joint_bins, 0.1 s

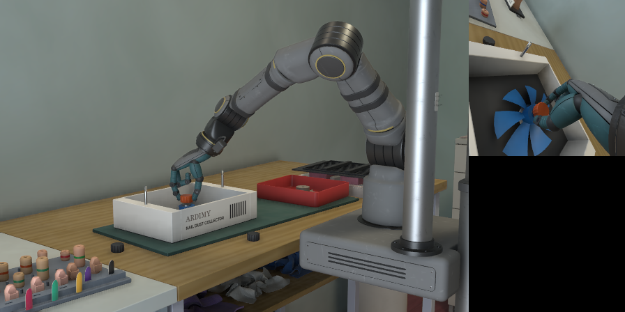R joints 93 -41 104 118 85 37 -65, 472 195 72, -1 0 -100, 90 44 -1, 13, tips 13 21 104, 13 56 105, 6 37 53. Torso joints 458. Base. Camera -517 1225 385, 63 -76 -15, -77 -63 -1

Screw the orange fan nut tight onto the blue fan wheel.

121 114 121 126 117 130 166 0 128 128 128 128 128 128 128 128 128 128 128 128 128
